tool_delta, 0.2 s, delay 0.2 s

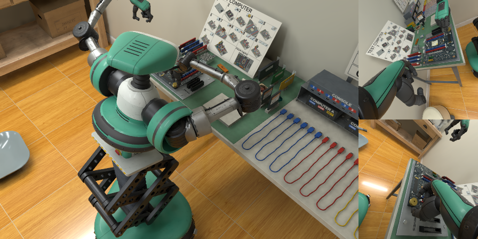R -24 1062 1215, 2 100 1, -43 0 90, 20, tips 15 23 124, 15 72 126, 6 43 74, -10 40 65, -21 39 58. L -199 941 1562, 0 100 0, -94 0 33, 22, tips 17 -21 106, 17 -72 108, 6 -44 74, -10 -41 66, -21 -39 59. Base. Camera 1964, -1 74 67, 100 1 0

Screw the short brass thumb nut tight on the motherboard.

R497501501499501411501t500500500i500499500m500500499r500500500l500500501 L500500500500500500501t500500500m500501500r500500499l499500500 B500500500
